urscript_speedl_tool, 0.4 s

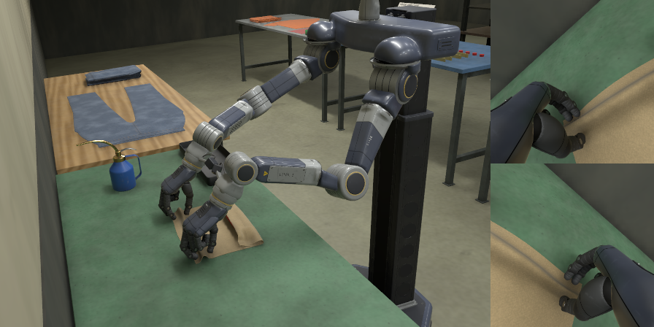R -234 661 1163, 0 100 0, -92 0 -38, 25, tips 15 27 125, 24 66 126, 7 66 125, -10 41 66, -21 39 59. L -152 661 966, -1 100 0, 92 1 39, 25, tips 15 -26 125, 24 -66 126, 7 -66 125, -10 -41 66, -21 -39 59. Base. Camera 676, -3 41 91, 100 6 0

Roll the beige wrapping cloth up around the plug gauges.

speedl(in_tool([0.000, -0.015, -0.001, 0.00, 0.00, 0.00]), a=5) # right
rq_move(235) # right
set_thumb([0.001, 0.016, 0.000]) # right
set_index([0.000, -0.022, 0.001]) # right
set_middle([-0.001, -0.020, 0.000]) # right
set_ring([0.000, 0.000, 0.000]) # right
set_little([0.000, 0.000, 0.000]) # right
speedl(in_tool([0.000, 0.014, 0.002, 0.00, 0.00, 0.00]), a=5) # left
rq_move(228) # left
set_thumb([0.000, -0.014, 0.000]) # left
set_index([0.000, 0.018, 0.000]) # left
set_middle([0.000, 0.015, 0.000]) # left
set_ring([0.000, 0.000, 0.000]) # left
set_little([0.000, 0.000, 0.000]) # left
set_base([0.000, 0.000, 0.000])
